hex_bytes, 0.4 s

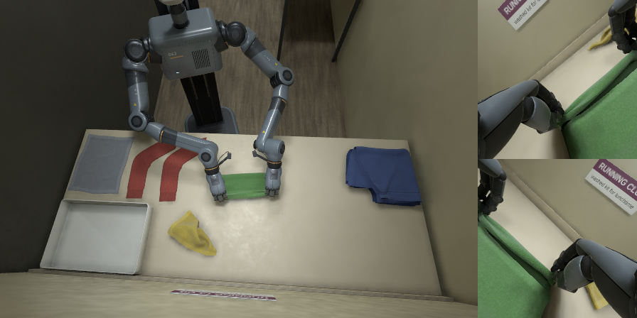R -116 1140 297, 6 98 -19, 23 -20 -95, 0, tips 18 47 120, 24 58 125, 6 57 125, -13 51 121. L 98 1142 317, 0 98 -20, 4 20 98, 0, tips 17 -49 119, 24 -55 124, 6 -56 125, -13 -50 121. Base. Camera 1196, -3 92 39, 100 4 0

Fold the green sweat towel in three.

8386C07C86C37FC802FFF80080080080080080080080080080080080082A9427BE94B804807FFF800800800800800800800800800800800800800800800
